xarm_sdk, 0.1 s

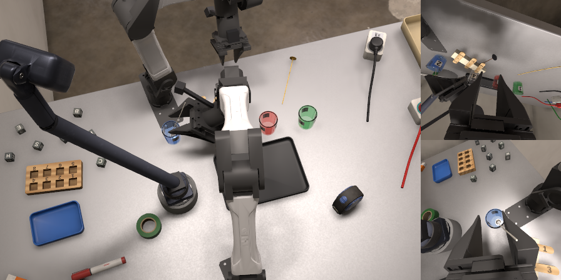R 55 155 96, -73 27 -63, 36 93 -2, 45. L 264 273 95, -14 -51 -85, 99 -13 -8, 34. Camera -25 -482 1280, 11 42 -90, 92 -39 -6
right.set_servo_cartesian([55.4, 155.4, 95.7, -177.9, -51.0, 157.2])
right.set_gripper_position(512)
left.set_servo_cartesian([264.3, 273.4, 95.3, -174.8, 31.7, 85.0])
left.set_gripper_position(383)

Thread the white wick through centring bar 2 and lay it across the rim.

right.set_servo_cartesian([55.1, 153.7, 95.8, -177.5, -51.0, 157.2])
left.set_servo_cartesian([264.2, 273.3, 95.3, -174.8, 31.7, 85.0])
left.set_gripper_position(382)
